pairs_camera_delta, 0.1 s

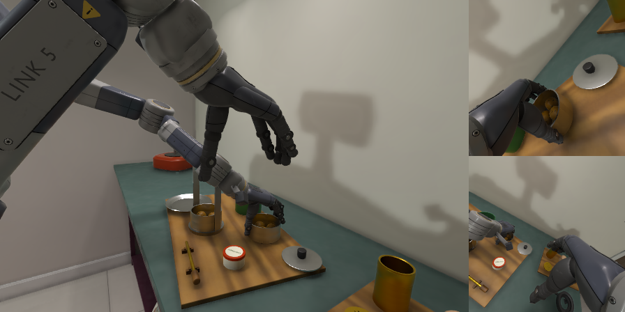R 11 10 330, 3 92 40, 86 -23 45, 96, tips 15 -12 123, 21 106 124, 4 106 125, -13 107 122, -28 104 102. L 87 200 648, 13 92 37, -93 24 -28, 95, tips 15 8 124, 22 -104 125, 4 -100 126, -13 -98 122, -28 -96 107. Base. Camera 360, 2 -98 -18

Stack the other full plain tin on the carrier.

R: position x=+0 y=+0 z=+0 rotation rx=+0.0 ry=+0.0 rz=-0.1 | L: position x=-1 y=-28 z=-1 rotation rx=+0.1 ry=+0.0 rz=+0.2 grip=-15 thumb thumb_x=+0 thumb_y=-24 thumb_z=+3 index index_x=-1 index_y=+16 index_z=+4 middle middle_x=+1 middle_y=+11 middle_z=+0 ring ring_x=+0 ring_y=+2 ring_z=+0 little little_x=+0 little_y=+0 little_z=+0 | base forward=+0 left=+0 turn_left=+0.0
